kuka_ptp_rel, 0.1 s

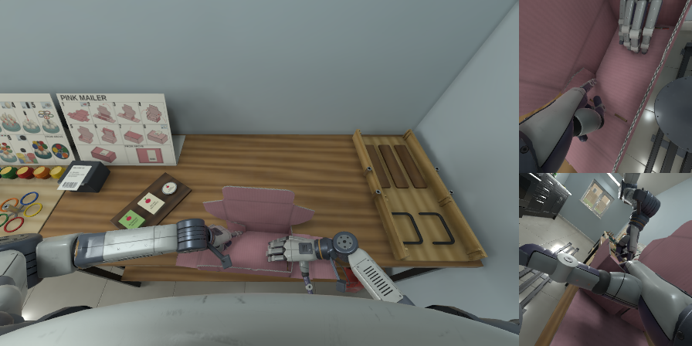R joints -12 25 -23 92 91 -61 -99, 295 -70 778, 3 48 -88, 2 88 48, 69, tips 122 1 31, 20 84 125, 4 85 126, -12 85 122, -29 92 108. L joints 34 47 -86 118 26 -64 45, 308 134 808, -28 20 -94, -76 55 35, 0, tips 26 -83 88, 29 -145 95, 6 -40 64, -10 -39 57, -14 -29 80. Torso joints 824. Base. Head 0 54. Camera 121 -1 1525, 58 0 -81, 0 -100 0

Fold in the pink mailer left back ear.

R: PTP_REL {A1 -0.05, A2 0.02, A3 0.00, A4 0.07, A5 -0.02, A6 0.03, A7 0.00}
R: GRIP(66.0)
R: SET_index({index_x 1.1, index_y 0.2, index_z 0.0})
L: PTP_REL {A1 0.15, A2 2.44, A3 -0.87, A4 1.29, A5 0.20, A6 1.93, A7 -2.85}
